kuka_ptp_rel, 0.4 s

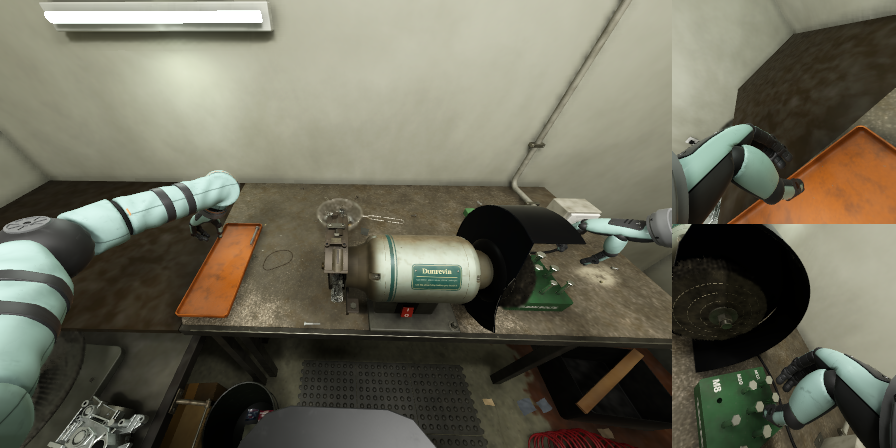R joints 6 76 15 93 122 -89 -4, 423 -494 178, 2 2 -100, 86 52 3, 28, tips 12 19 104, 18 60 105, 3 60 106. L joints 73 54 -76 71 101 -120 171, 557 385 68, 6 -3 -100, 13 -99 3, 24, tips 12 -21 104, 18 -58 105, 4 -58 105. Torso joints 323. Base. Head 2 40. Camera 103 3 549, 73 2 -68, 3 -100 0

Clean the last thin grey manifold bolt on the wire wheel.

R: PTP_REL {A1 26.61, A2 5.12, A3 -17.30, A4 -8.08, A5 4.47, A6 -7.73, A7 9.83}
L: PTP_REL {A1 -0.22, A2 -0.25, A3 -0.01, A4 -0.33, A5 -0.30, A6 0.29, A7 -0.20}
L: GRIP(24.4)
SET_torso({t1 1.9})
